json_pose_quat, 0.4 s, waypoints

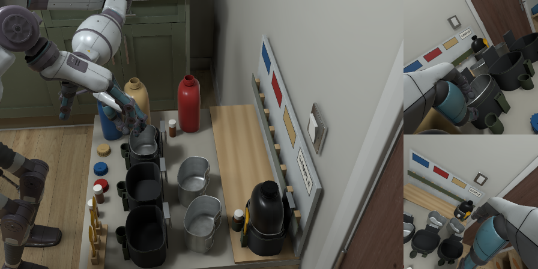R 569 -347 442, 0 0 -100, 100 0 0, 119, tips 21 -14 152, 30 130 154, 6 130 155. L 565 -44 101, 32 -13 -94, -89 31 -34, 23, tips 22 -35 154, 29 -79 155, 6 -79 155. Base. Camera 816 -1060 1102, -2 71 -70, 100 4 1
{"right": {"position": [0.569, -0.347, 0.442], "rotation": [0.001, 0.708, 0.707, 0.000], "gripper": 0.119, "thumb": [0.021, -0.014, 0.152], "index": [0.030, 0.130, 0.154], "middle": [0.006, 0.130, 0.155]}, "left": {"position": [0.565, -0.044, 0.101], "rotation": [0.094, -0.568, 0.804, -0.147], "gripper": 0.023, "thumb": [0.022, -0.035, 0.154], "index": [0.029, -0.079, 0.155], "middle": [0.006, -0.079, 0.155]}, "base": [0.000, 0.000, 0.000]}

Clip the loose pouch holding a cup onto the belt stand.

{"left": {"position": [0.565, -0.048, 0.101], "rotation": [0.098, -0.592, 0.787, -0.145], "gripper": 0.027, "thumb": [0.022, -0.034, 0.154], "index": [0.029, -0.082, 0.155], "middle": [0.006, -0.082, 0.155]}}
